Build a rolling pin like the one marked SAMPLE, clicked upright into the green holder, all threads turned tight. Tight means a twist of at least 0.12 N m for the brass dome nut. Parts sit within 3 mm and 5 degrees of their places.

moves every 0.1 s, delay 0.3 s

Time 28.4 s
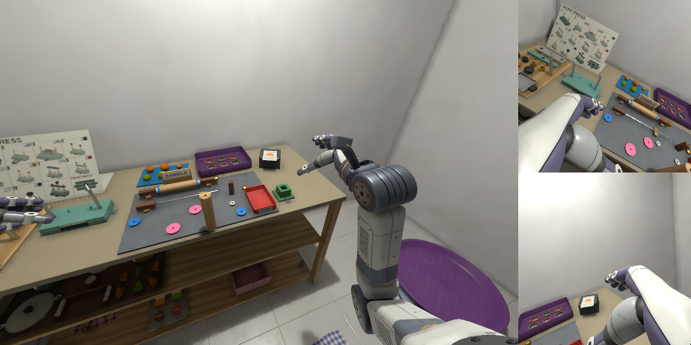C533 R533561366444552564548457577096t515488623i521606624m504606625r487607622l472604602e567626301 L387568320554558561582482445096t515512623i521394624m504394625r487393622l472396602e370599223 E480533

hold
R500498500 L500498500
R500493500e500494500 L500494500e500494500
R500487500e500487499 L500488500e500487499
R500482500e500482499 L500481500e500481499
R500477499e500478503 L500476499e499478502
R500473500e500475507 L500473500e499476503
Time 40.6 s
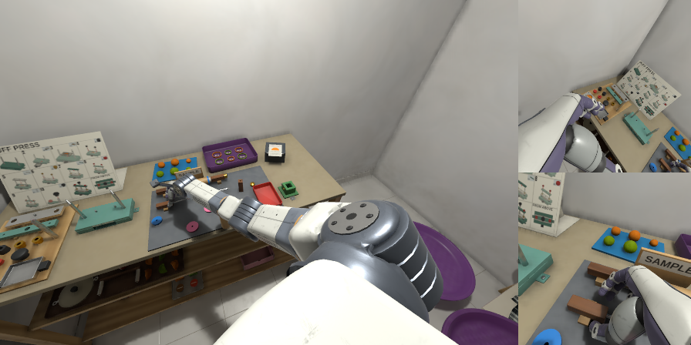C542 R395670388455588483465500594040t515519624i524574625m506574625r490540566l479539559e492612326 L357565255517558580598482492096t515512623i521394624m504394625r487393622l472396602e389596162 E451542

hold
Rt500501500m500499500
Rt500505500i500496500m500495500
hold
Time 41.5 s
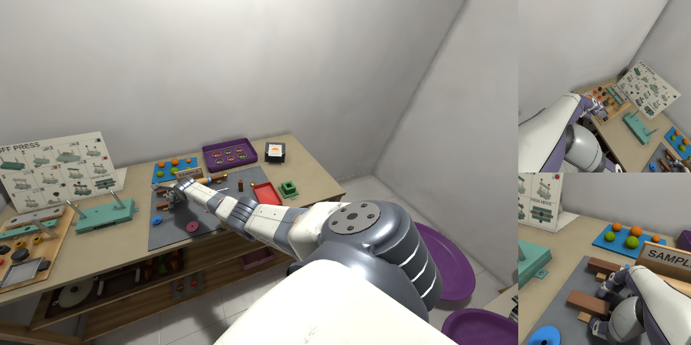C542 R395673388455588483465500594031t515524624i524570625m506569625r490540566l479539559e490611325 L357565255517558580598482492096t515512623i521394624m504394625r487393622l472396602e389596162 E451542

Rt499504500i500496500m500495500
Rt499499500i500496500m501500500
Ri500496501m500501500
Ri500496500
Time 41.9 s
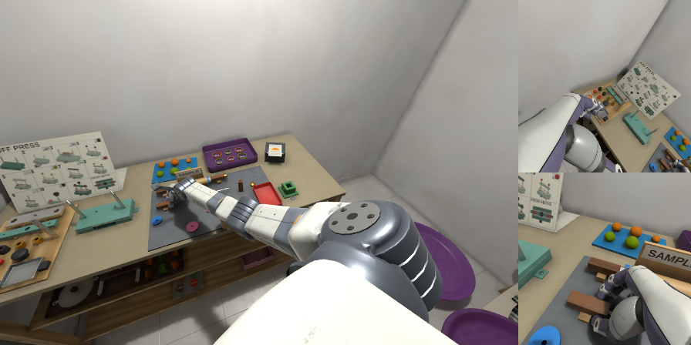C542 R395673388455588483465500594022t516528624i524565625m506563625r490540566l479539559e490611325 L357565255517558580598482492096t515512623i521394624m504394625r487393622l472396602e389596162 E451542

Rt501508498i499499499m500496498
Rt501517496i499496498m500492497r500500498l500501498
Rt502523493i498492497m499489496r500500497l501500497
Ri498490496r500500497l501500497
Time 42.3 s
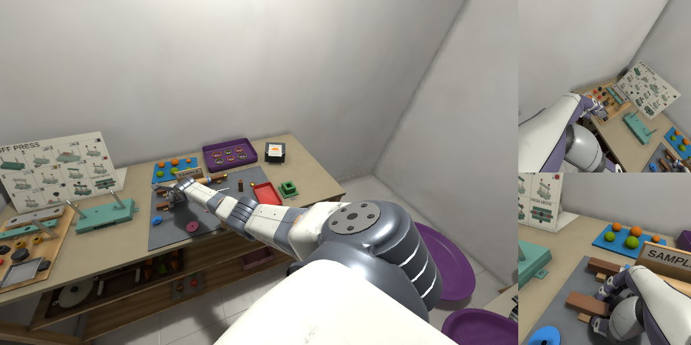C542 R395673388455588483465500594021t515526625i524561626m506563626r490540566l479539559e490611325 L357565255517558580598482492096t515512623i521394624m504394625r487393622l472396602e389596162 E451542

Rr500500497l501501498
Rm500489495r500500497l501500498
Rt502521493i499490497r500500497l500500498
Rr500500497l500500498
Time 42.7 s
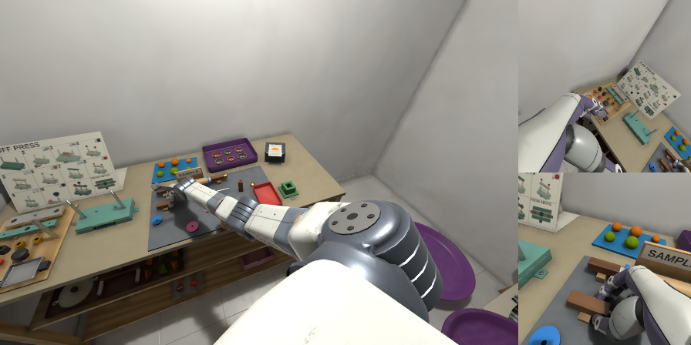C542 R395673388455588483465500594017t515530624i523562625m506562625r490540563l479539557e490611325 L357565255517558580598482492096t515512623i521394624m504394625r487393622l472396602e389596162 E451542

R500496500
R500489500m499490496r500501498l500501498
R504482501501500499500
R510477502501500497500
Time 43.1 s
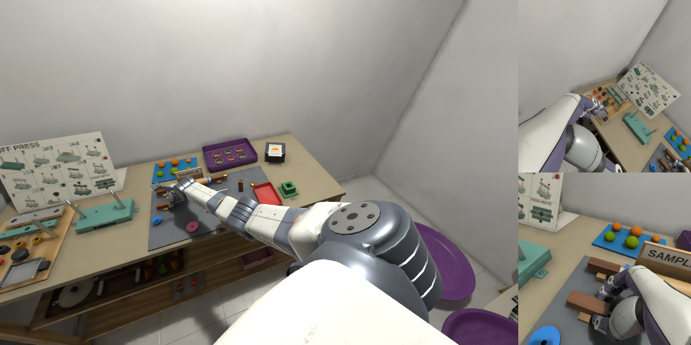C542 R395673388455588483465500594017t515530624i524562625m506561625r490540560l479540554e490611325 L357565255517558580598482492096t515512623i521394624m504394625r487393622l472396602e389596162 E451542

R521475503502500494500r499501498l500501499
R532477505504500490500
R542480507505500487500
R546481508505499485500r500502499e532503513
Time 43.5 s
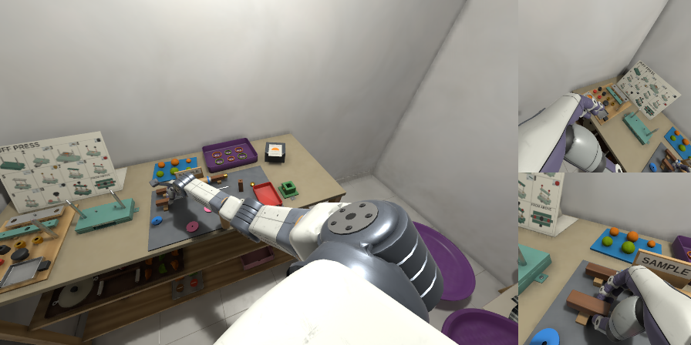C542 R397666388457589484465500594017t515530624i524562625m506562625r490541558l479541552e494613326 L357565255517558580598482492096t515512623i521394624m504394625r487393622l472396602e389596162 E451542

R549482508505499484500
R549483508505500483500
R549483508506500483500
R549483508506499483500
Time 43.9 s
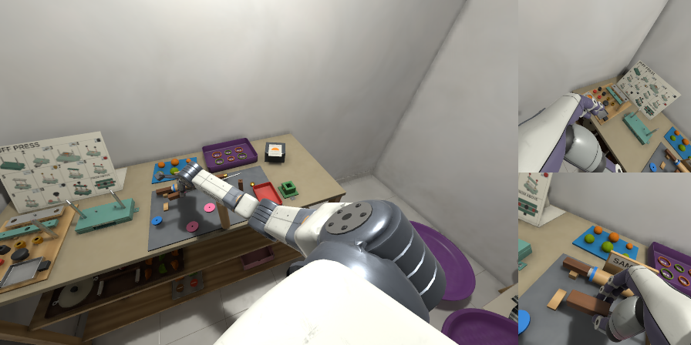C542 R414657391473596491465499594017t515530624i524562625m506562625r490542556l478542551e507617329 L357565255517558580598482492096t515512623i521394624m504394625r487393622l472396602e389596162 E451542

R548485508505499484500
R549488509505500484500
R550490509506500483500
R550491509506500483500
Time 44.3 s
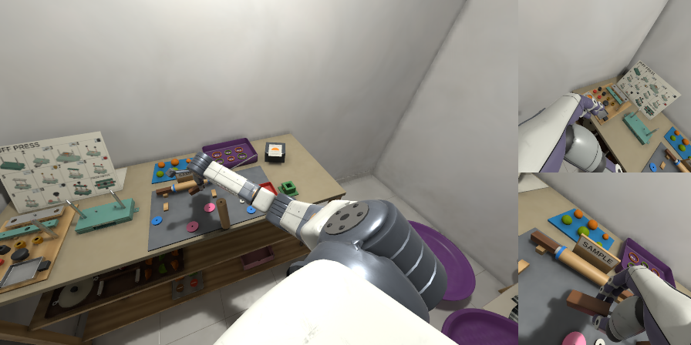C542 R436650395497600499465499594017t515530624i524562625m506562625r490543556l478542551e519616334 L357565255517558580598482492096t515512623i521394624m504394625r487393622l472396602e389596162 E451542

R550493508506500483500
R551495509506500483500e531489508
R550498508505500484500
R551499509505500483500
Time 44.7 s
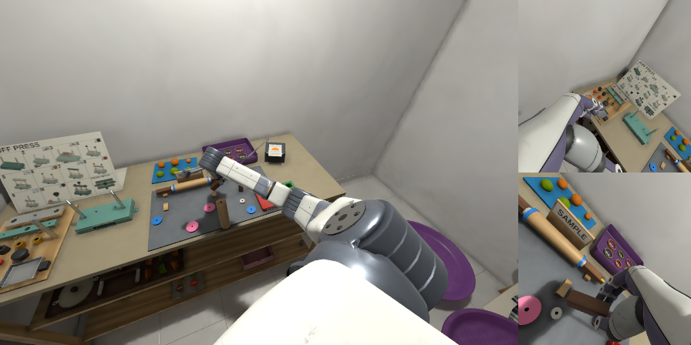C542 R458645399520598508465500594017t515530624i524562625m506562625r490543556l478542551e531614338 L357565255517558580598482492096t515512623i521394624m504394625r487393622l472396602e389596162 E451542

R550501508506500483500
R550503508506500483500
R550506508506500483500
R551507509506500484500
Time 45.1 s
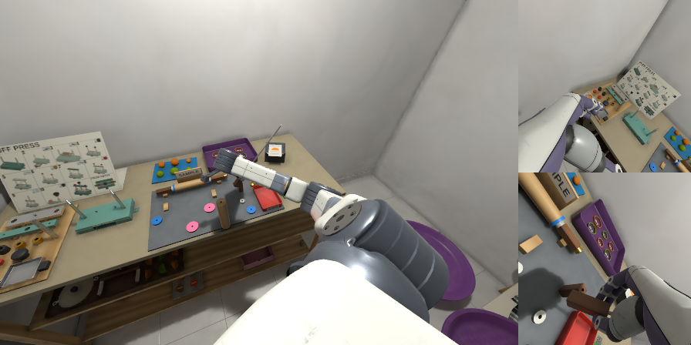C542 R481644403543589516465500594017t515530624i524562625m506562625r490543556l478542551e545609340 L357565255517558580598482492096t515512623i521394624m504394625r487393622l472396602e389596162 E451542

R552507509506500483500
R552507509506500483500
R549507508506500484500t501520493m500489495e524484500
R543506507505500486500
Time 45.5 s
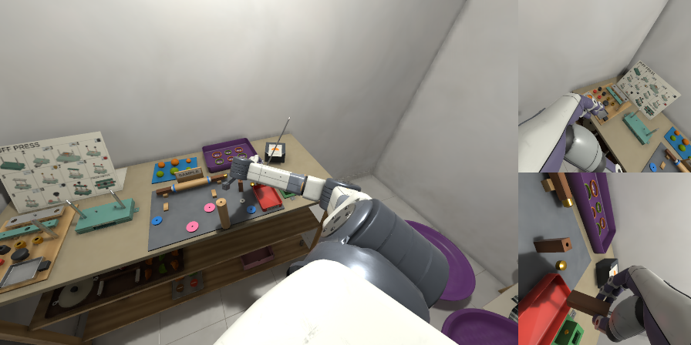C542 R503645407563574524465500594017t515530624i524562625m506562625r490543556l478542551e558605340 L357565255517558580598482492096t515512623i521394624m504394625r487393622l472396602e389596162 E451542

R532504505504500490500
R521503503503500493500
R511502502
hold
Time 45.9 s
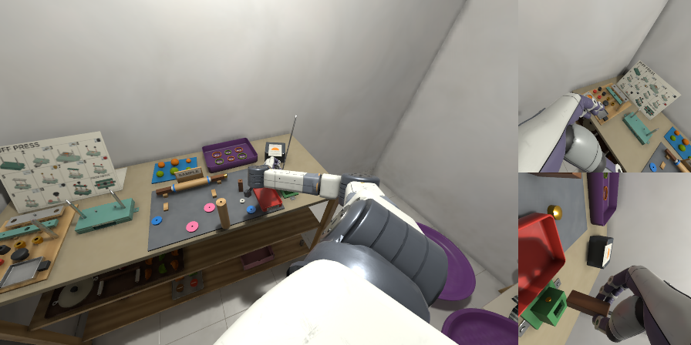C542 R524647411578555530464500593017t515530624i524562625m507562625r490543556l478542551e568598340 L357565255517558580598482492096t515512623i521394624m504394625r487393622l472396602e389596162 E451542

hold
R500500500
R502502501500501499500
R504506502501503498500
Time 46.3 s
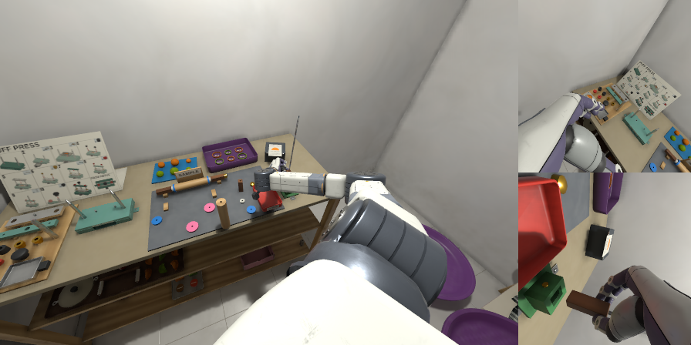C542 R531648412581549531464500593017t515530624i524562625m507562625r490543556l478542551e570597339 L357565255517558580598482492096t515512623i521394624m504394625r487393622l472396602e389596162 E451542

R506511504502504498500
R507514505502504497500
R505514503
R503513501501501499500
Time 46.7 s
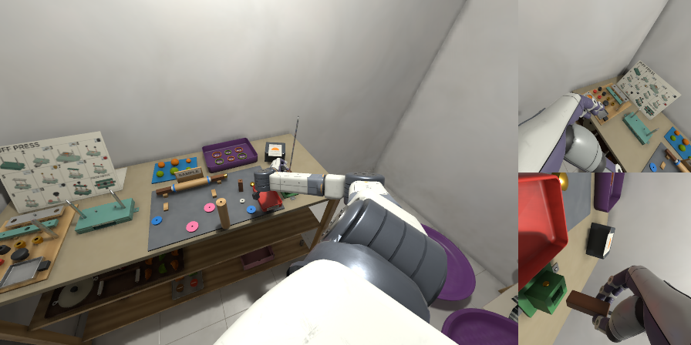C542 R531649413583548530466500594017t515530624i524562625m507562625r490543556l478542551e569598339 L357565255517558580598482492096t515512623i521394624m504394625r487393622l472396602e389596162 E451542

R501512500
R500510499
R500510499
R502510500
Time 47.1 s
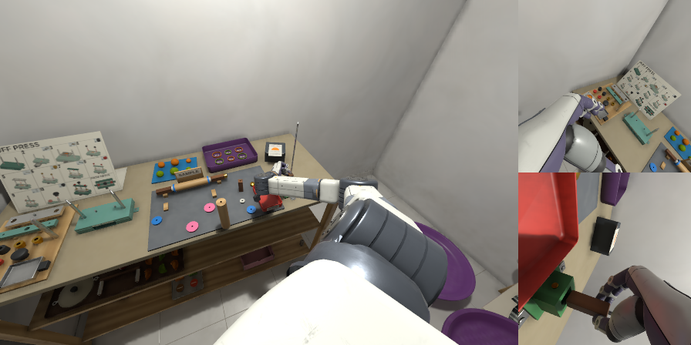C542 R534655414585545527470499595017t515530624i524562625m507562625r490543556l478542551e567602338 L357565255517558580598482492096t515512623i521394624m504394625r487393622l472396602e389596162 E451542

hold
R503508500t507521494
hold
hold
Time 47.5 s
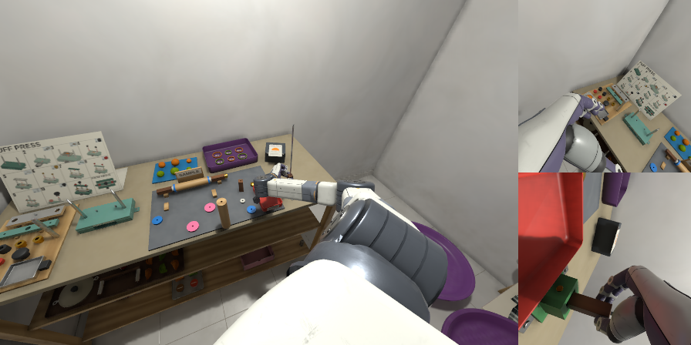C542 R534656415585544528470498595017t511530624i523561625m507561625r490543556l478542551e566603339 L357565255517558580598482492096t515512623i521394624m504394625r487393622l472396602e389596163 E451542

R502504500
R502499500t509521494
R501492500
R499486499
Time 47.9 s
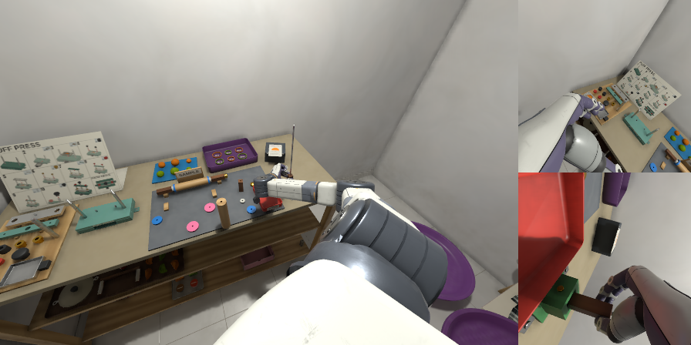C542 R534657415585544528470497595017t511530624i523561625m507561625r490543556l478542551e565603338 L357565255517558580598482492096t515512623i521394624m504394625r487393622l472396602e389596163 E451542

R495482498
R492484497t502521493i498489496m499491496
R492488498
R495493499
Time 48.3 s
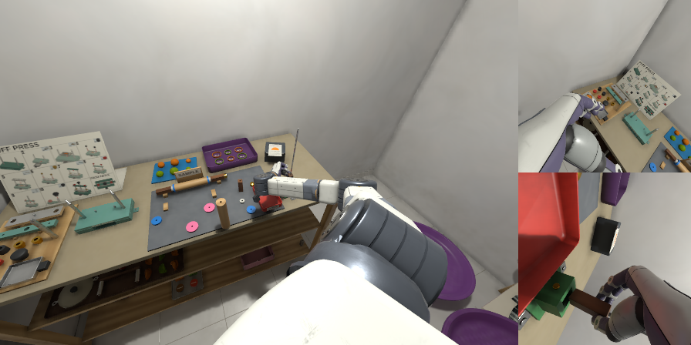C542 R533654413585545527470499595017t517529624i524562625m507560625r490543556l478542551e566601338 L357565255517558580598482492096t515512623i521394624m504394625r487393622l472396602e389596162 E451542

hold
hold
hold
Rt501521493
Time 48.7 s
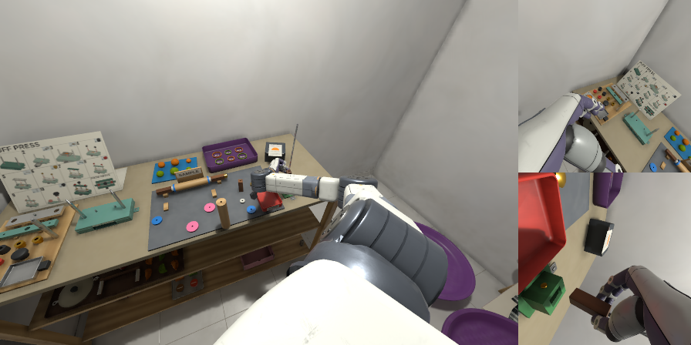C542 R531648413585545527470499595017t517529624i523562625m507560625r490543556l478542551e566601339 L357565255517558580598482492096t515512623i521394624m504394625r487393622l472396602e389596162 E451542

hold
R500500500499499500500
R500500500497499500500
R500500500494499501500
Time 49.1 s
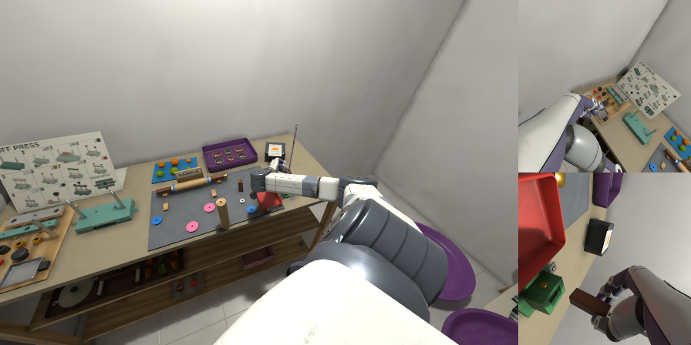C542 R530648413585545527470499595017t516529624i523562625m506560625r490543556l478542551e566600339 L357565255517558580598482492096t515512623i521394624m504394625r487393622l472396602e389596162 E451542

R499499501492499501500
R499499501491498500500
R499500501492498500500
R500500500494498501500
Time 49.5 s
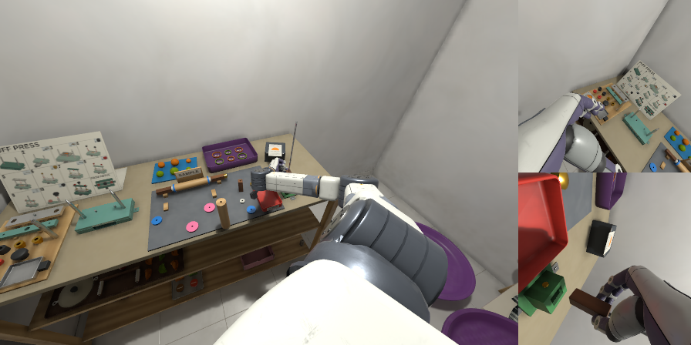C542 R530649413585546526469503595017t516529624i523562625m506560625r490543556l478542551e567600339 L357565255517558580598482492096t515512623i521394624m504394625r487393622l472396602e389596162 E451542

R500500500496499500500
R500500500498500500500
hold
Rt501521493
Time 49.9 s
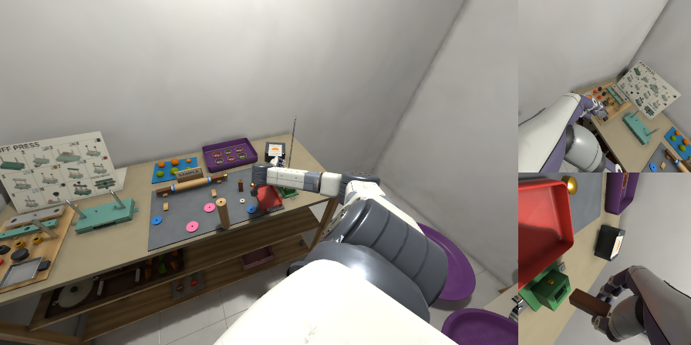C542 R530649413584549523467513593017t516529624i523562625m506560625r490543556l478542551e568598340 L357565255517558580598482492096t515512623i521394624m504394625r487393622l472396602e389596162 E451542

hold
hold
R503503500501498500500
R506506500501497500500
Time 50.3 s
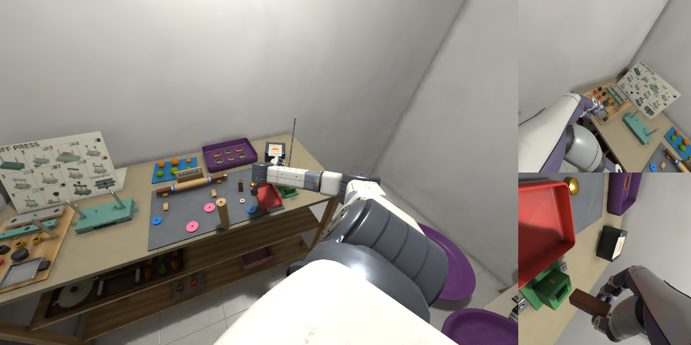C542 R530649413584550522466515593017t516529624i523562625m506560625r490543556l478542551e567598340 L357565255517558580598482492096t515512623i521394624m504394625r487393622l472396602e389596162 E451542

R508510500502496500500
R507512501502497500500
R505514500501498500500
R501513500
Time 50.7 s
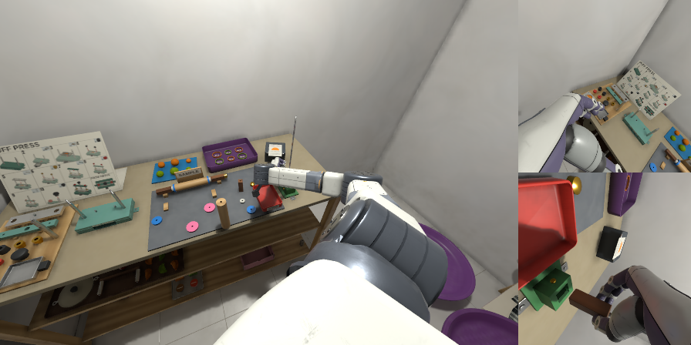C542 R531650413583550524465515592017t515529624i523562625m506560625r490543556l478542551e569597340 L357565255517558580598482492096t515512623i521394624m504394625r487393622l472396602e389596162 E451542

R500511500
R499509500
R500506499
R500504499
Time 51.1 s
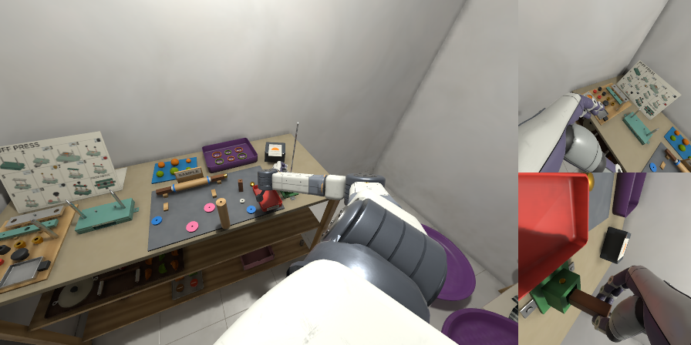C542 R533656413582549528461513591017t515529624i523562625m506560625r490543556l478542551e570598339 L357565255517558580598482492096t515512623i521394624m504394625r487393622l472396602e389596162 E451542

hold
hold
R500500500
hold
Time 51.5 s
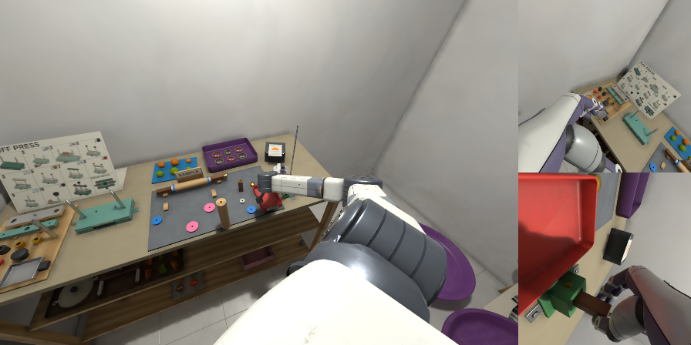C542 R533658413582549528461513591017t515529624i523562625m506560625r490543556l478542551e569600338 L357565255517558580598482492096t515512623i521394624m504394625r487393622l472396602e389596162 E451542

Rt501525491i499487495m499489495
R500502500t503537483i497481492m499483492
R500505500t503539481i497480491m499482491
R500509499t504539481i497479492
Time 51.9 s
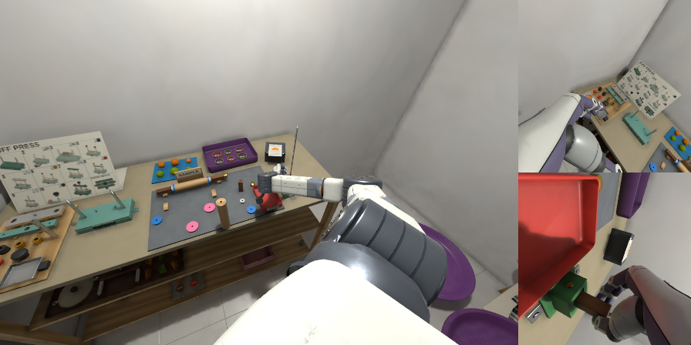C542 R533659413582549528461513591017t515529624i523562625m506560625r490543556l478542551e569600338 L357565255517558580598482492096t515512623i521394624m504394625r487393622l472396602e389596162 E451542

R500512499m497481490
R500514499e496504499
R500513499e496503500
R500511499t503539481m504483492
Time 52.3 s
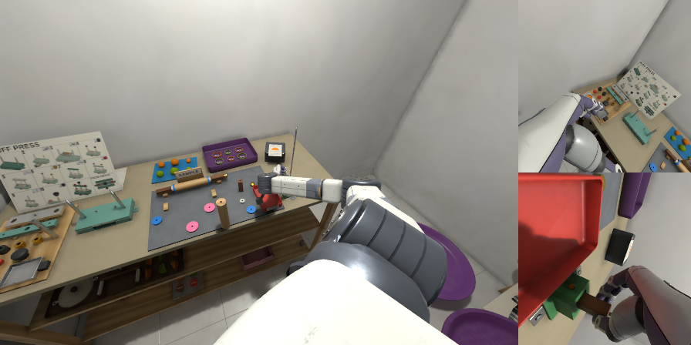C542 R533661413582549528461512591016t516530624i525562625m509560625r490543556l478542551e568601338 L357565255517558580598482492096t515512623i521394624m504394625r487393622l472396602e389596162 E451542

R500512499
R500517498
R500521498t506540480i495481492m497481490
R501523498
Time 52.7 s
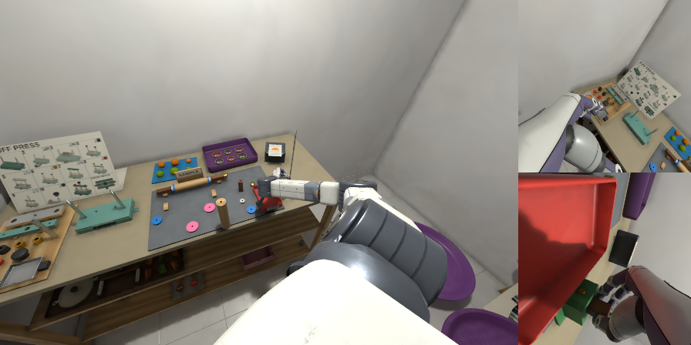C542 R533665414582549528461512592016t515530624i525562625m503560625r490543556l478542551e567603338 L357565255517558580598482492096t515512623i521394624m504394625r487393622l472396602e389596162 E451542

R501524498
R502524498
R502524498
hold
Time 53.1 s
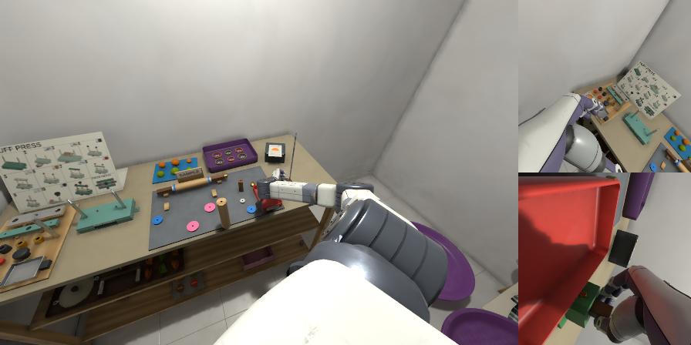C542 R533666416583548529462510592016t511529624i521560624m505559624r490543556l478542551e565605339 L357565255517557580598482492096t515512623i521394624m504394625r487393622l472396602e389596164 E451542

hold
R502522498
R502519498
R502513498
R502508498
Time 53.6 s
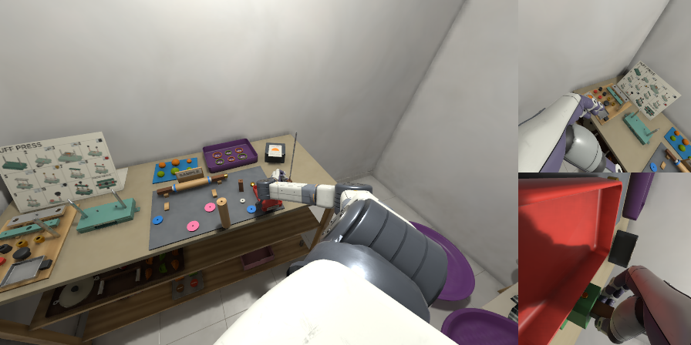C542 R533667416583548529462509592016t510528624i520559624m504558624r490543556l478542551e565605339 L357565255517557580598482492096t515512623i521394624m504394625r487393622l472396602e389596164 E451542

R502502498
R502498498
R501496499
R501496499
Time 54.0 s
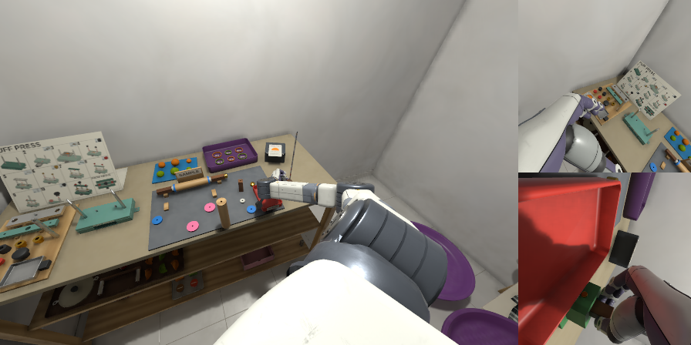C542 R533666415582549529462510592016t511528624i521560624m505558624r490543556l478542551e566604338 L357565255517558580598482492096t515512623i521394624m504394625r487393622l472396602e389596163 E451542

R501496499t506541480i499480491
hold
R500497499
hold
